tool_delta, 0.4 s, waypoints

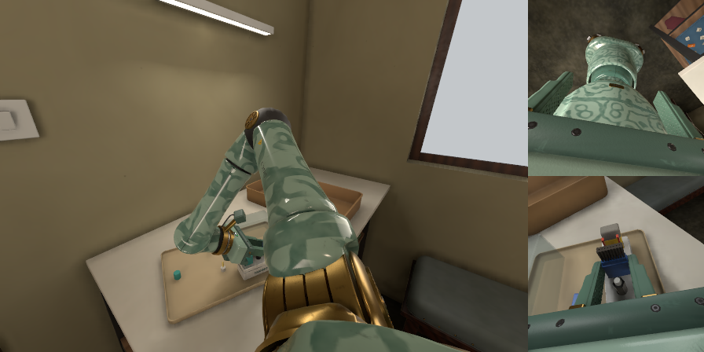R -1 403 486, 77 49 41, 47 1 -88, 33. L -186 234 -98, 12 99 -1, 16 -1 99, 110. Base. Head -81 21. Camera 470, 0 35 93, 100 0 0

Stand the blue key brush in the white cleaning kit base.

R490500506500500500492 L500500500 B500500500
